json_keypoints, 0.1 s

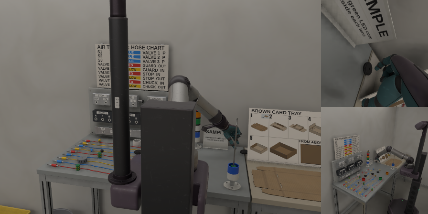R 721 -236 73, -13 -54 -83, 97 -23 -1, 51, tips 15 1 124, 15 92 126, 7 43 74, -10 40 66, -21 39 60. Base. Camera -798 -130 641, 95 21 -24, 22 -98 1
{"arm": {"points": [737.0, -170.6, 172.1, 686.6, -227.8, 72.8, 756.0, -243.9, 72.4], "thumb": [14.9, 1.5, 124.3], "index": [15.0, 92.2, 125.6], "middle": [6.6, 43.2, 73.9], "ring": [-10.0, 40.0, 66.0], "little": [-21.2, 39.1, 59.5]}, "base": [0.0, 0.0, 0.000]}

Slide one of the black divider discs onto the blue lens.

{"arm": {"points": [767.2, -193.3, 153.7, 717.4, -250.3, 54.0, 786.8, -266.4, 53.9], "thumb": [14.8, 0.7, 124.2], "index": [14.9, 92.0, 125.7], "middle": [6.6, 43.3, 74.1], "ring": [-10.1, 40.1, 65.5], "little": [-20.9, 39.0, 59.6]}, "base": [0.0, 0.1, 0.000]}
